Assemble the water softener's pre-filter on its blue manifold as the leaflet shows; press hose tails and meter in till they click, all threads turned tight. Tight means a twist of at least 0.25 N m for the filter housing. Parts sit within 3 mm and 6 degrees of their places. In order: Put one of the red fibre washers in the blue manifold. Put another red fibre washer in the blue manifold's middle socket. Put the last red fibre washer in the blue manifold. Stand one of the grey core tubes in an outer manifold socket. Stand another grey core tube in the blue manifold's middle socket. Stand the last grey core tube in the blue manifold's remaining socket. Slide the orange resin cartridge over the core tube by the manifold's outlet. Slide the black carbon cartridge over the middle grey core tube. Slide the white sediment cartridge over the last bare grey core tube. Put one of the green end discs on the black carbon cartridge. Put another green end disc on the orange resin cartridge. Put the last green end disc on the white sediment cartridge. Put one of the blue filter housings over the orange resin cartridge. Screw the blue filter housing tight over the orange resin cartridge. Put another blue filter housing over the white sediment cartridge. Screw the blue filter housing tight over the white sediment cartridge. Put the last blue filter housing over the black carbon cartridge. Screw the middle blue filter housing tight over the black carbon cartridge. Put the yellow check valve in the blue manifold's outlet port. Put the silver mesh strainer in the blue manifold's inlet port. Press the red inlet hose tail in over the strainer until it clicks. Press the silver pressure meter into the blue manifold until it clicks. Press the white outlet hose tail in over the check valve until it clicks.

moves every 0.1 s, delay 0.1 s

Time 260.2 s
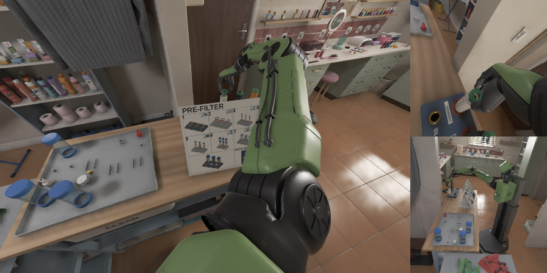C548 R524599427499600499417500556033t515522624i524569626m506570625r490543557e547534347 E451548

R500507500
R500505499500501500500
hold
hold
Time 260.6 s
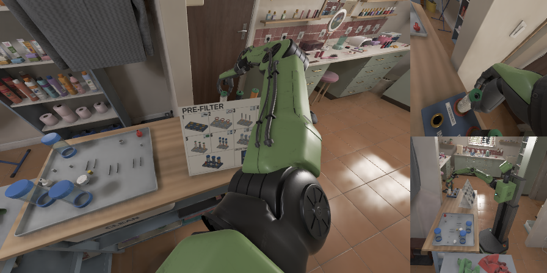C548 R524602427498600497421500561033t515522624i524569626m506570625r490543557e548535347 E451548

hold
R500500500
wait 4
R500504500500502500500
R500508500500503500500
hold
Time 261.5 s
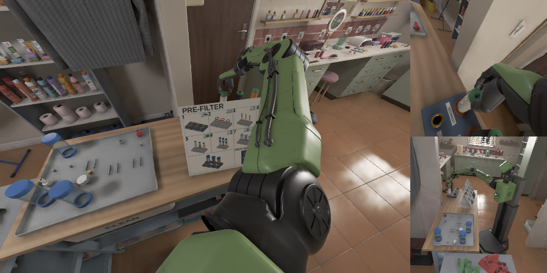C548 R524602427498600497421500561033t515522624i524569626m506570625r490543557e548535347 E451548

R499502499
hold
hold
R500499500t499506499m501497499
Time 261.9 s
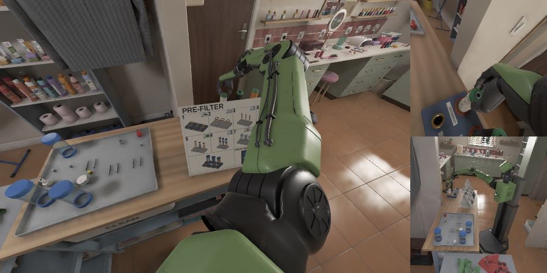C548 R524604427497600497422500563033t515522624i524569626m506570625r490543557e549536347 E451548

Rt500502500i500499500m500499500
Rt500499500i500501500m500501500
Rt500498500i500502500m499502500
Rt500497500i500504500m500503500
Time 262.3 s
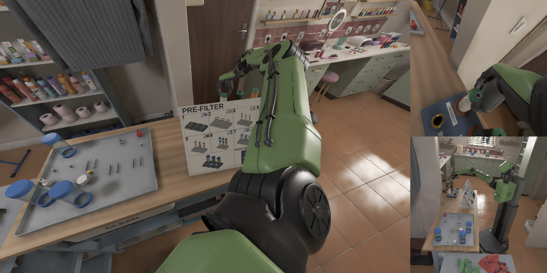C548 R524604427498600497422500563034t514521624i524570626m506571626r490543557e549536347 E451548

Rt500496500i500505500m500504500
Rt501494500i500509500m500508500r500498504
Ri500507500r500499505
Rm500504500r500499505
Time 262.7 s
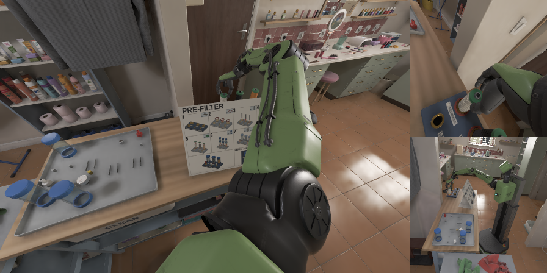C548 R524604427498600497422500563047t515516624i524578626m506578626r490542559e549536347 E451548

Ri500501500r500499505
hold
Rr500499503
hold
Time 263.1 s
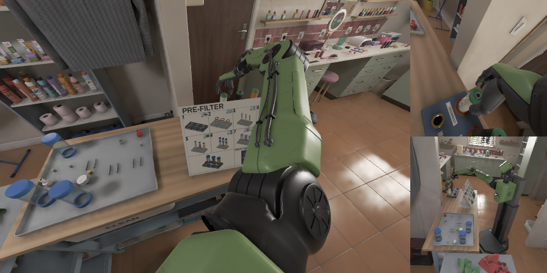C548 R524604427498600497422500563051t515514624i524580626m506580626r490540565e548536347 E451548

hold
R499491499500497500500
R497482498500494501500t500496500i500504500m501504500
R493482496500493501500t500490500i500510500m501510500
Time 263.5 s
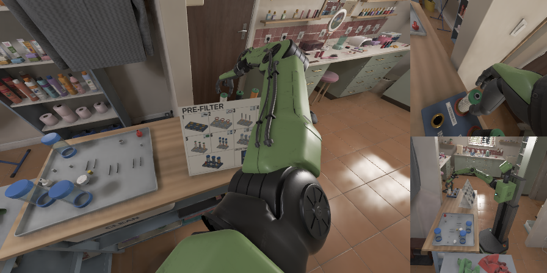C548 R524602427497600497420500560051t515514624i524580626m506580626r490540566e548535346 E451548

R488488492500492502500
R479495487500489503500
R471500482499488503500
R465503477499487503500
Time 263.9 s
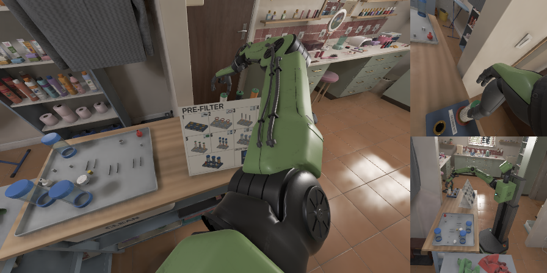C548 R517597423495600497413497549070t515504624i524590626m507589626r490540566e548533346 E451548

R463503473499486503500
R464503471499486504500
R467503470499487504500
R473502474499489503500
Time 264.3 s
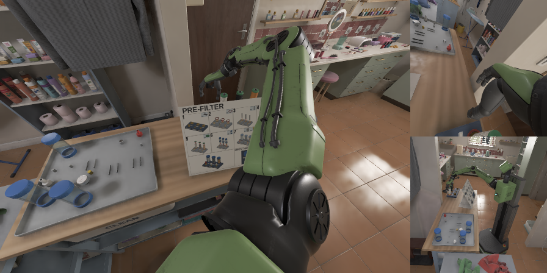C548 R500599410491599494404493529071t515504624i524590626m507589626r490540566e548528345 E451548

R481501480499492502500
R490500489500496502500
hold
hold
